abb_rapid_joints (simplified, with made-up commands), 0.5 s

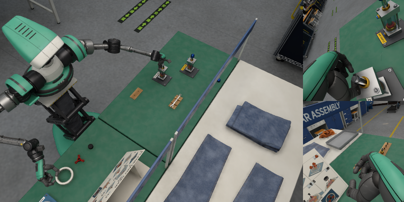R joints 96 95 -90 120 41 -58 127, 532 -442 272, 69 27 -67, 35 -94 -1, 6, tips 17 32 106, 18 62 108, 7 43 74, -9 40 66, -22 39 59. L joints 43 59 -21 71 22 -100 87, 474 635 128, 0 0 -100, 19 -98 0, 6, tips 17 -32 106, 18 -62 108, 6 -43 74, -10 -40 66, -22 -39 60. Torso joints 269. Base. Camera 1123 -467 1574, -30 45 -84, 82 57 2
T_ROB_R: MoveAbsJ [95.9,94.9,-89.6,120.5,40.7,-57.9,127.3], v10, fine, tool0;
T_ROB_R: g_MoveTo 6.3;
T_ROB_R: Set_thumb [16.8,31.6,105.9];
T_ROB_R: Set_index [17.8,62.4,108.0];
T_ROB_R: Set_middle [6.7,43.4,74.1];
T_ROB_R: Set_ring [-9.5,40.3,65.6];
T_ROB_R: Set_little [-21.6,39.3,59.1];
T_ROB_L: MoveAbsJ [43.5,59.2,-21.2,70.6,22.3,-100.4,87.3], v10, fine, tool0;
T_ROB_L: g_MoveTo 6.1;
T_ROB_L: Set_thumb [17.1,-31.7,106.2];
T_ROB_L: Set_index [17.8,-62.5,107.9];
T_ROB_L: Set_middle [6.5,-43.1,73.8];
T_ROB_L: Set_ring [-10.3,-40.0,65.6];
T_ROB_L: Set_little [-21.7,-39.4,59.6];
Set_torso [269.1];
Set_base [0.0,0.0,0.0];

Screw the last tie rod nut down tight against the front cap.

T_ROB_R: Set_thumb [16.9,31.5,105.9];
T_ROB_R: Set_index [17.6,62.6,108.3];
T_ROB_R: Set_middle [6.7,43.5,74.3];
T_ROB_R: Set_ring [-9.5,40.4,65.2];
T_ROB_R: Set_little [-21.4,39.3,58.4];
T_ROB_L: MoveAbsJ [43.9,58.9,-21.3,70.1,22.1,-100.6,87.4], v10, fine, tool0;
T_ROB_L: g_MoveTo 1.7;
T_ROB_L: Set_thumb [17.7,-31.6,106.4];
T_ROB_L: Set_index [19.4,-52.5,108.1];
T_ROB_L: Set_middle [6.4,-43.5,73.8];
T_ROB_L: Set_ring [-10.3,-40.0,65.7];
T_ROB_L: Set_little [-21.5,-39.3,59.1];
